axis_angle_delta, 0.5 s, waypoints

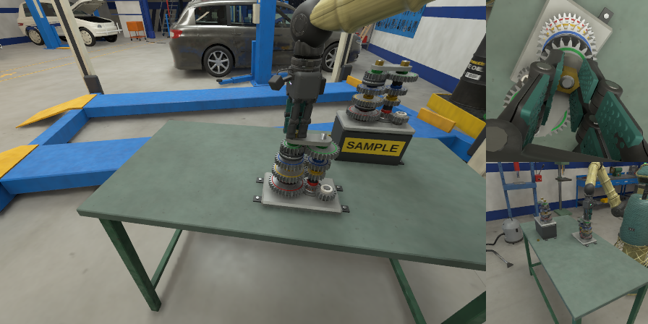R 613 -252 226, 0 1 -100, 99 -10 0, 18. Base. Head -11 35. Camera 136 -17 483, 80 -16 -58, -20 -98 0

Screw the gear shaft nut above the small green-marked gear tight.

position: 0.1 0.0 0.0; rotation: 0.01 0.00 1.00 5.8; gripper: 3.3
base: 0.0 0.0 0.0
